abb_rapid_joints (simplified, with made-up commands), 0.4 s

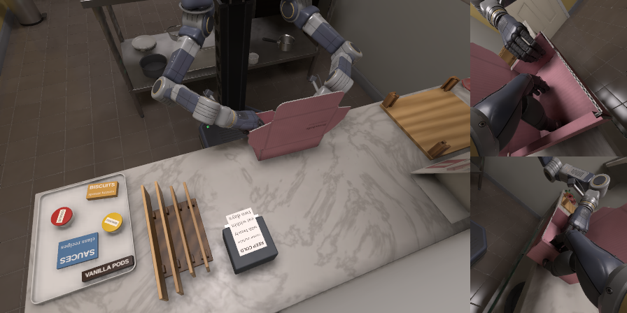R joints 41 62 -54 75 98 -94 -64, 501 -149 857, -1 21 -98, -3 98 21, 16, tips 16 42 123, 21 73 125, 4 73 124, -12 72 121, -27 72 109. L joints 23 72 -67 70 90 -74 -54, 552 16 837, 15 -2 -99, 4 100 -1, 75, tips 13 -1 124, 20 -90 125, 4 -91 125, -13 -92 122, -28 -93 108. Torso joints 440. Base. Camera 1029 -406 1567, -52 20 -83, 33 94 3
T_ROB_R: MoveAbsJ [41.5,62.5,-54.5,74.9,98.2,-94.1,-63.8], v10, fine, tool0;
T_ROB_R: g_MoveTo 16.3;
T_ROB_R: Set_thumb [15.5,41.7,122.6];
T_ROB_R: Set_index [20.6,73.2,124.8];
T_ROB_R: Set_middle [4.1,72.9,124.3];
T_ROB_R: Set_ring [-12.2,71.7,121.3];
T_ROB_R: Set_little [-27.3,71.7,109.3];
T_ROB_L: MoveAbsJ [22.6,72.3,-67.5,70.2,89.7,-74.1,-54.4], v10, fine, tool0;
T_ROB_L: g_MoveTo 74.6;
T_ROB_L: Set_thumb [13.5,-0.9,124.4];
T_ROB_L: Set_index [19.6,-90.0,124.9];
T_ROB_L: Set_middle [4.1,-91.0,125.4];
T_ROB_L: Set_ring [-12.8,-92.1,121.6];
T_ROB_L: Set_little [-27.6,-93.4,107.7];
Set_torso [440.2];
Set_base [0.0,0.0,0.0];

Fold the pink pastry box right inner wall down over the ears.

T_ROB_R: MoveAbsJ [40.2,63.8,-55.3,75.3,96.7,-93.8,-62.1], v20, fine, tool0;
T_ROB_R: g_MoveTo 1.9;
T_ROB_R: Set_thumb [18.5,66.5,110.7];
T_ROB_R: Set_index [20.2,58.1,120.8];
T_ROB_R: Set_middle [4.2,66.6,122.4];
T_ROB_R: Set_ring [-12.1,68.2,120.3];
T_ROB_R: Set_little [-27.1,71.7,109.2];
T_ROB_L: MoveAbsJ [22.4,71.2,-68.5,69.1,88.9,-73.6,-55.4], v30, fine, tool0;
T_ROB_L: g_MoveTo 73.2;
T_ROB_L: Set_thumb [14.6,-2.9,124.9];
T_ROB_L: Set_index [20.7,-90.6,125.9];
T_ROB_L: Set_middle [4.1,-90.4,125.4];
T_ROB_L: Set_ring [-12.9,-92.3,121.4];
T_ROB_L: Set_little [-27.6,-93.3,107.3];
Set_torso [439.3];
Set_base [0.1,0.2,0.0];
